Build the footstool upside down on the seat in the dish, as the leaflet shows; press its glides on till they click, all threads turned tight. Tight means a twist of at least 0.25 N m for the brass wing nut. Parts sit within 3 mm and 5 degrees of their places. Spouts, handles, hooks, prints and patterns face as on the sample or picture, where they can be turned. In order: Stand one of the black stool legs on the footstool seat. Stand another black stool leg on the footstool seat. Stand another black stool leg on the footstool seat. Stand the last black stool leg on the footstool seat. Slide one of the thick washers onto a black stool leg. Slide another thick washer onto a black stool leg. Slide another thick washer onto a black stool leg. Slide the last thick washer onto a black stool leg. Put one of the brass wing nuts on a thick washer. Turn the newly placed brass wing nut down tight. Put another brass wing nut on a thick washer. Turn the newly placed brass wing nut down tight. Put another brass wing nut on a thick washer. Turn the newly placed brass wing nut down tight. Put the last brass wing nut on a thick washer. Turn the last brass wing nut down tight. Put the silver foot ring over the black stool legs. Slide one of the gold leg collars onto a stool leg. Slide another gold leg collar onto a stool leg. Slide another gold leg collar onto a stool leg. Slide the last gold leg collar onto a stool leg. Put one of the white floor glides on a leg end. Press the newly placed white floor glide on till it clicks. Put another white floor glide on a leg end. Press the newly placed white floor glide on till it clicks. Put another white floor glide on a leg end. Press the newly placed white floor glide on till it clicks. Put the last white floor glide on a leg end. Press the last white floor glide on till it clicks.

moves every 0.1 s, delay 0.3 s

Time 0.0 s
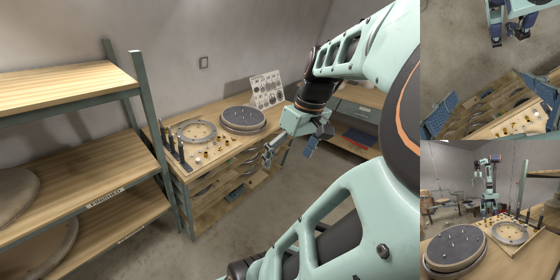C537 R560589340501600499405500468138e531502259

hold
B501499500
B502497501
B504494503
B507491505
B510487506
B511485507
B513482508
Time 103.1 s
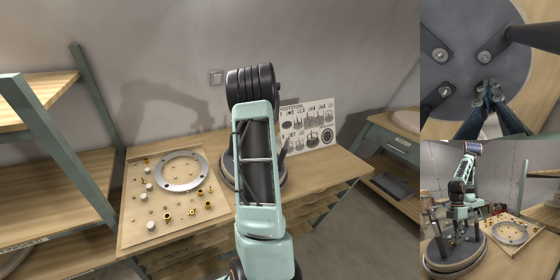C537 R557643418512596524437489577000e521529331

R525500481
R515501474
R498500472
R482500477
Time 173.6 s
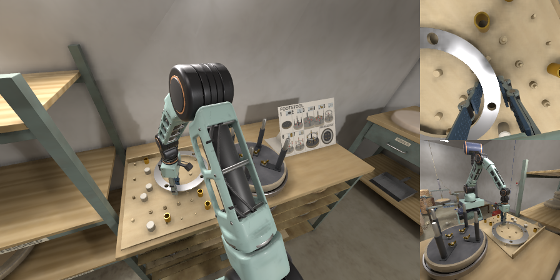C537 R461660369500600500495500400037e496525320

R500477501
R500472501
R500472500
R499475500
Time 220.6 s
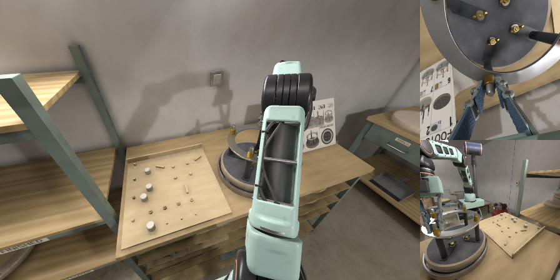C537 R572609431498597525401500490024e540533332

hold
hold
R500494500
R500483500
R498472499
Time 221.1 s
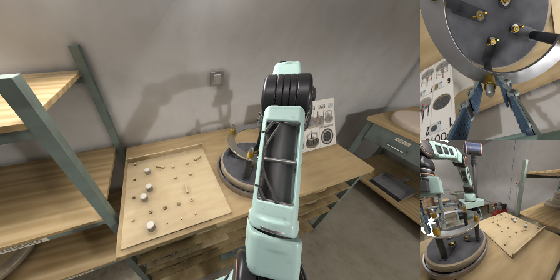C537 R572609431498597525401500490038e540533332

R494465499
R480466499500500500508
R462474499
R448486498e472486491
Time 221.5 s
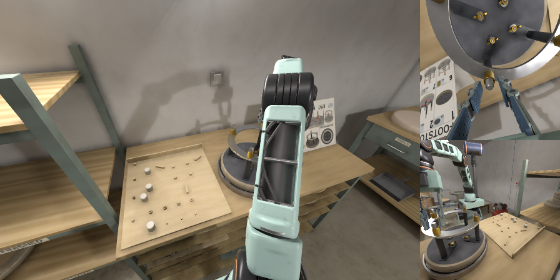C537 R571603431498597525401500490038e540532331

R441497496e469485488
R440506495e471487488
R440514493499499500500e472490490
R441520492498500500500
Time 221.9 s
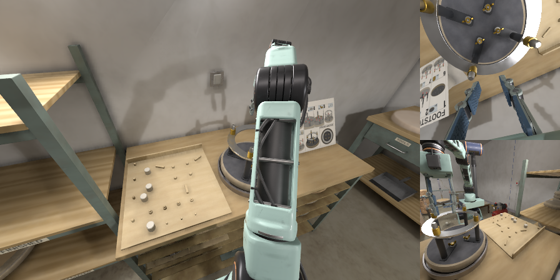C537 R560592430498597525401500490046e532527328

R444524491496500500500
R446527489495500500500
R447530487495500500500
R447532485494500500500
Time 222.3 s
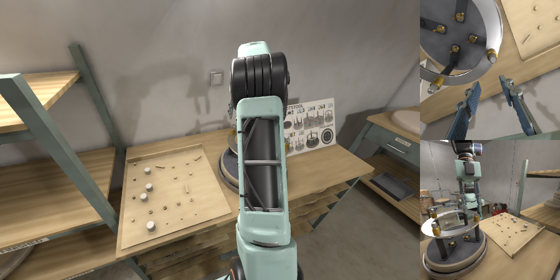C537 R531597427498597524401501490046e520523323

R447532484494500500500
R448531484494500500500
R448529484494499500500
R448529483494500500500
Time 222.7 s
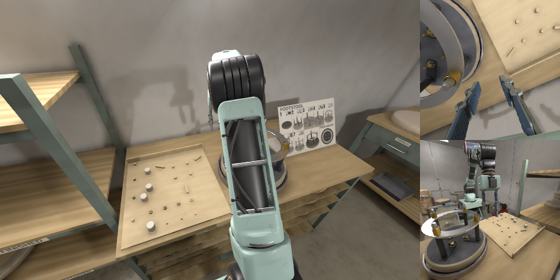C537 R510607423499598518401501490046e510524323

R447529483494500500500
R447526483495500500500
R446525483495500500500
R446524483496500500500
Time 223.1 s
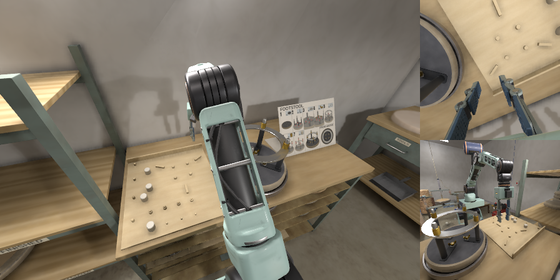C537 R484623415500600508401500490046e499529325

R445523484
R445522484499500500500
R444521483
R446520485
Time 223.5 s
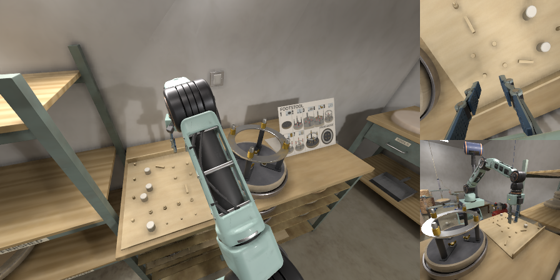C537 R461634407500600501401500490046e488537328

R449517486
R455515488
R464512491
R474508494
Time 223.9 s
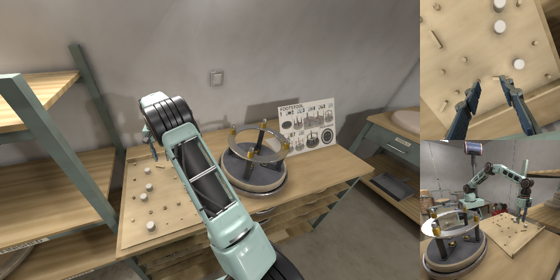C537 R437643400501600500401501490046e477546327

R484505496
R492503498
R497501499
R499500500
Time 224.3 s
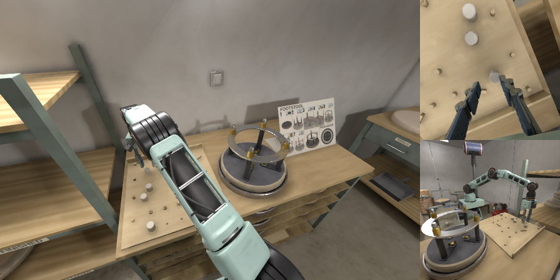C537 R421648396501600500401501490046e469555326

hold
hold
R500506502
R500513502500499500500
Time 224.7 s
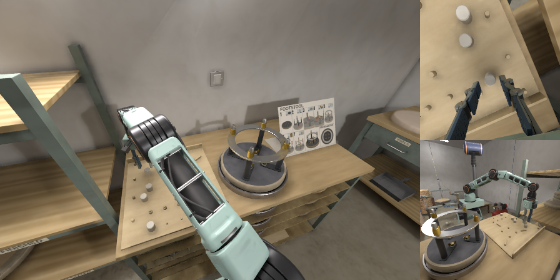C537 R418649396500600500401500490046e468556326

R500517502
R500515500
R500511500
R500507500
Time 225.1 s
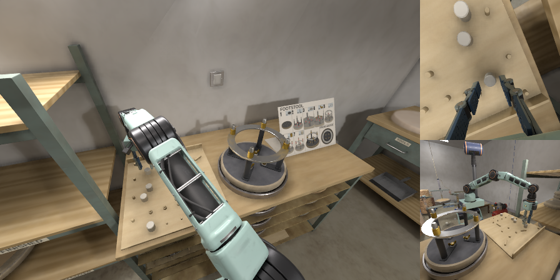C537 R418653396500600500401500489046e467558327

R500504500
R500501500
hold
R500500500501500500460
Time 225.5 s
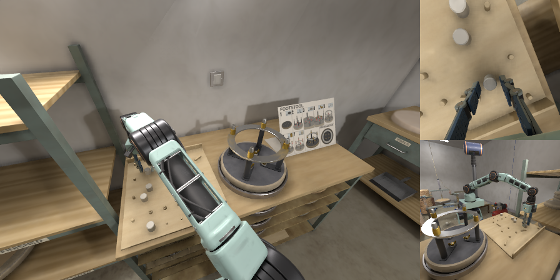C537 R418657396500600500401500489046e467560328

R500500500501500500460
R500500500500500500460
R500500500500500500464
hold
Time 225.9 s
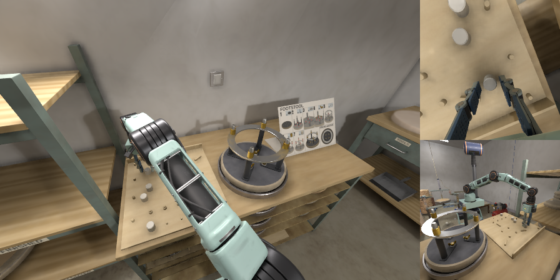C537 R418657396500600501401500489041e467560328

hold
hold
hold
R501489500
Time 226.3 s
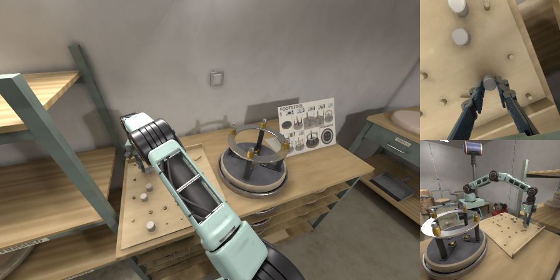C537 R418657396500600501401500489028e467559327

R505477501
R517464504
R530459506499500500500
R541459508
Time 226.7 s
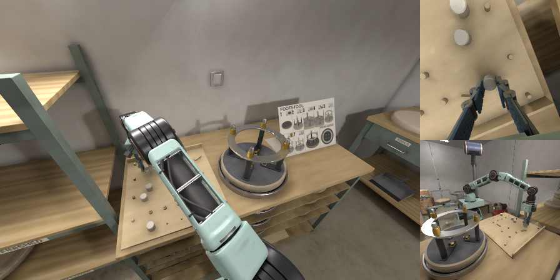C537 R419656396500600501401500489028e467559327

R549462509e524467494
R552466509
R553467509
R554467509
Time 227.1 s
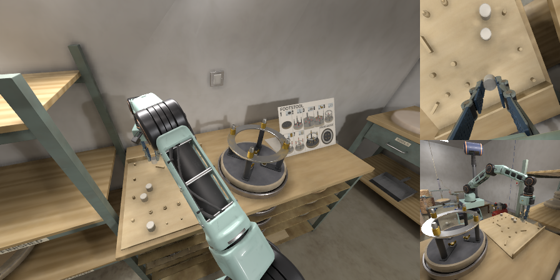C537 R433637399500600500401500489028e475546326

R553468509
R554469509
R554470509
R556470510
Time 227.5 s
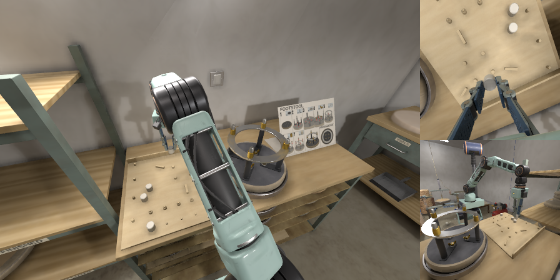C537 R456623403500600500401500489028e486533323

R555471510
R555473510
R556473511
R556476511
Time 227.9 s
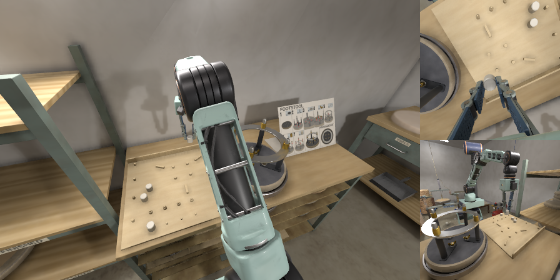C537 R477611406500600500401500489028e498526322

R557478512
R555481511
R551484510
R542488509
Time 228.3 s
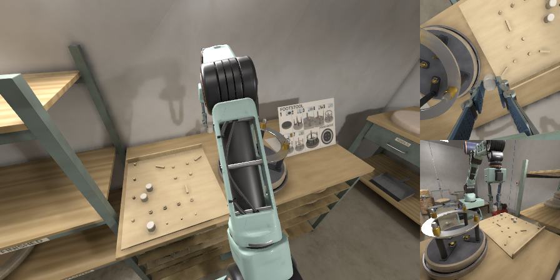C537 R504598412500600500401500489028e508524323

R533492508
R522496505
R513500503
R505501501
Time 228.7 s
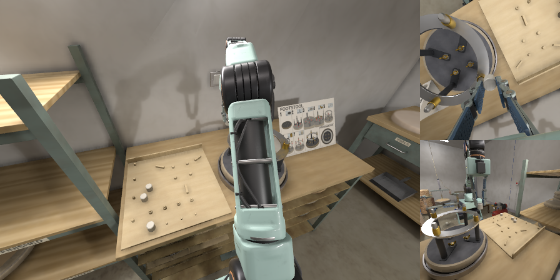C537 R525592416500600500401500489028e517527328

R502500501
hold
R500500500
hold
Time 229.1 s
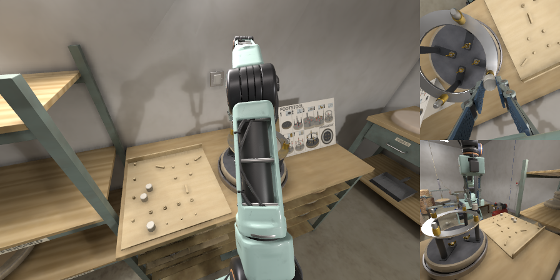C537 R530592417500600500401500489028e520528330

hold
R499504502
R498508504500501500500
R498510503
R499509501
R500508500501500500500
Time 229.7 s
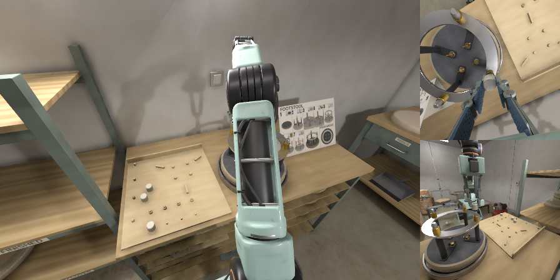C537 R530592417500600500401500489028e520529330

R500509500
R500510500
R500512500
R500508501
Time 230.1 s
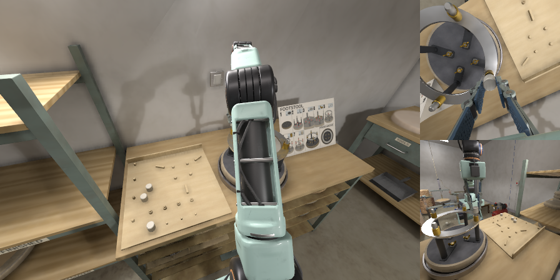C537 R530596418500600500401500490028e520529330

R500505501
hold
hold
R500503501500500500510
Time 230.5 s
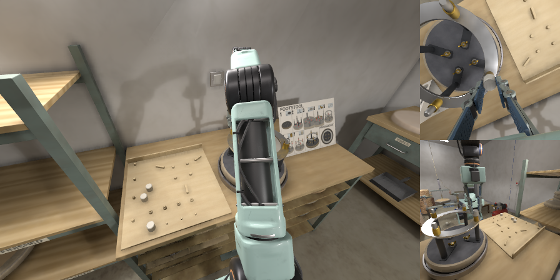C537 R530600418500600500401500490028e519529330

hold
hold
hold
R500495499
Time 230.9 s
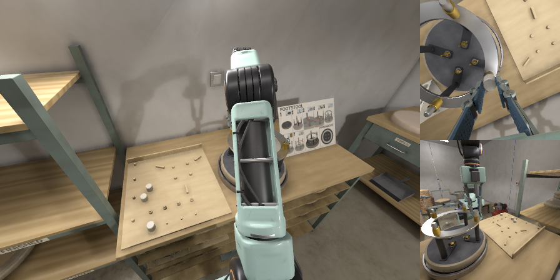C537 R530600418500600500401500490028e519529330

R500489499
R500487500
R500491500
hold
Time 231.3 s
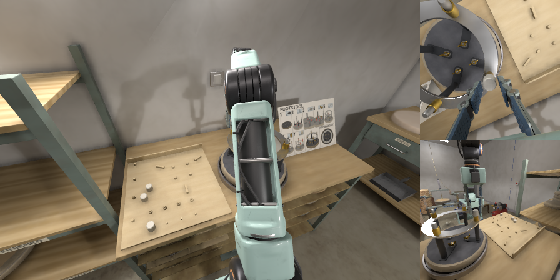C537 R530600418500600500401500490038e519529330

R500501500
R500502499499500500462
hold
hold
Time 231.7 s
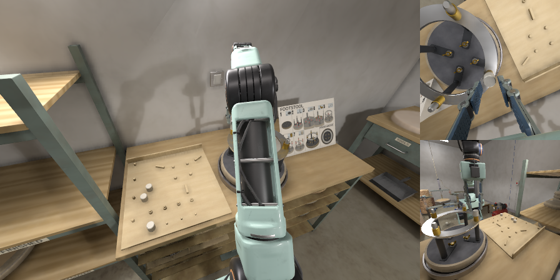C537 R529596418500600500401500490038e520529330

hold
hold
hold
R500501500
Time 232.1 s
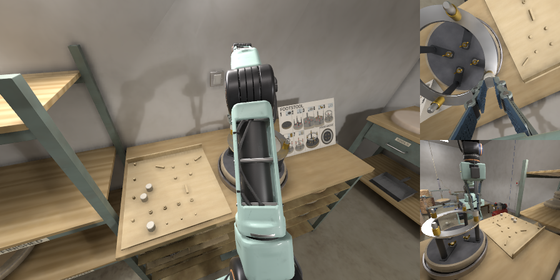C537 R530597418500600500401500490019e520529330

R500504500
R500507500
R500510500
R500513501
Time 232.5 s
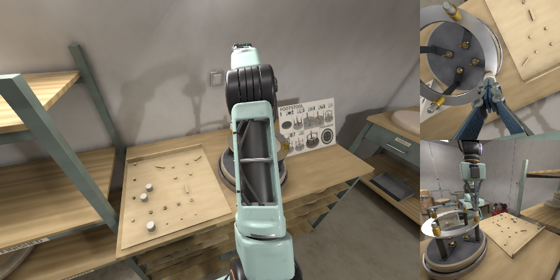C537 R530597418500600500401500490000e520529330

R500517501
R500522501
R500524501
R500527501
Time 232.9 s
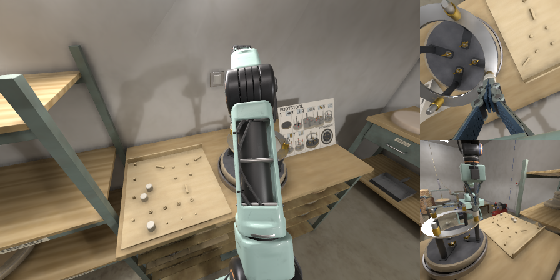C537 R530598418500600501401500490000e520529331

hold
hold
R500529501
R500530501
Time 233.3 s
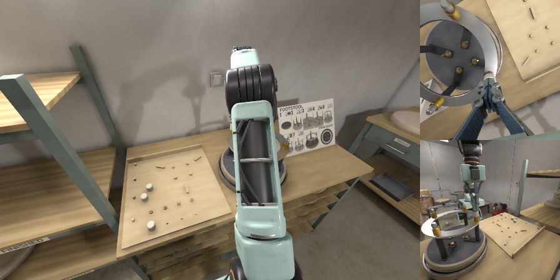C537 R530598419500600502401500490000e520529331

hold
hold
R500503504499500500500
hold
R500504503501500500500
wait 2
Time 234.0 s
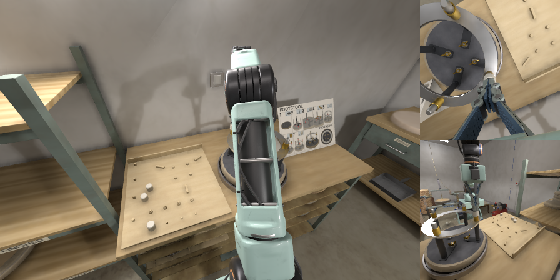C537 R529598418500600500401500490000e520529331

R498494499
R493485496500500500540
R478481489500500500500
R463485481
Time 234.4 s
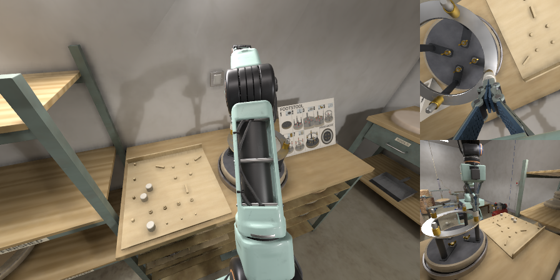C537 R529598419500600502401501490000e520529330

R452499476
R447511474
R446521474
R449526475
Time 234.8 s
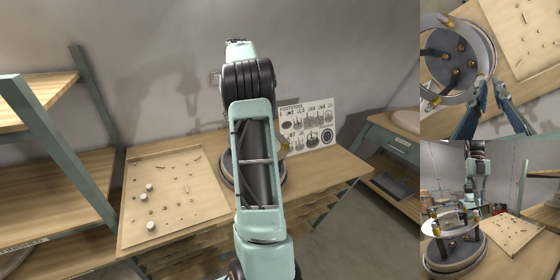C537 R521592414500600501401500490022e516524325

R451529476
R451531477499500501500
R451532477
R452533477
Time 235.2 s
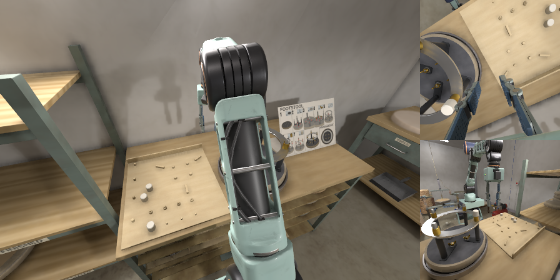C537 R498600403501600502400501490046e508518315

R452534477
R453534478
R453535478499500500500
R453534478
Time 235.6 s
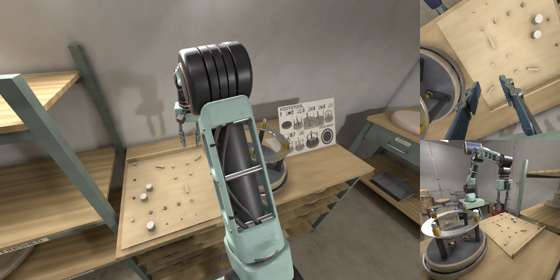C537 R477614393500600501400500490046e500518311

R453535478
R453535478
R457532480500500501500
R460529481
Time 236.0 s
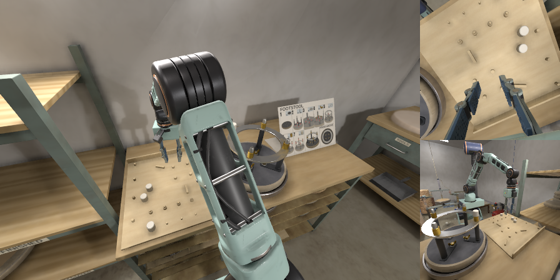C537 R459627384501600500400501490046e491521311

R467525484
R475520488
R483514492
R490508495
